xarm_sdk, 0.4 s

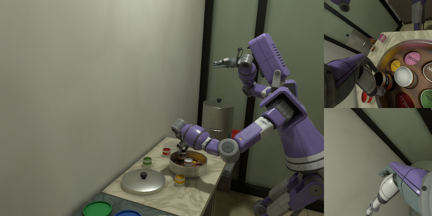R 501 -290 548, 95 25 -17, 23 -97 -12, 96, tips 15 -12 123, 21 106 124, 4 106 125, -13 107 122. L 549 177 76, 28 -9 -95, 28 96 -1, 29, tips 15 -16 124, 15 -75 125, 6 -44 63, -10 -42 56. Base. Camera 98 1574 744, 37 -89 -27, -92 -39 3
right.set_servo_cartesian([500.6, -290.0, 548.3, -144.7, -78.0, -21.5])
right.set_gripper_position(850)
right.move_thumb(15.0, -12.0, 123.1)
right.move_index(21.1, 105.6, 124.2)
right.move_middle(4.0, 106.3, 125.3)
right.move_ring(-12.5, 106.7, 121.6)
left.set_servo_cartesian([548.9, 177.1, 76.2, -179.5, 17.3, 164.0])
left.set_gripper_position(253)
left.move_thumb(14.8, -16.0, 124.2)
left.move_index(14.9, -74.6, 125.5)
left.move_middle(6.4, -44.5, 63.2)
left.move_ring(-10.0, -42.3, 56.0)
base.move(0.0, 0.0, 0.0)

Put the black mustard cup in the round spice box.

right.set_servo_cartesian([500.4, -290.1, 548.4, -144.6, -78.0, -21.6])
left.set_servo_cartesian([549.0, 176.5, 46.2, -179.5, 17.3, 164.0])
left.set_gripper_position(117)
left.move_thumb(16.0, -34.2, 121.1)
left.move_index(16.9, -57.0, 122.1)
left.move_middle(6.4, -44.5, 63.1)
left.move_ring(-9.9, -42.3, 55.9)
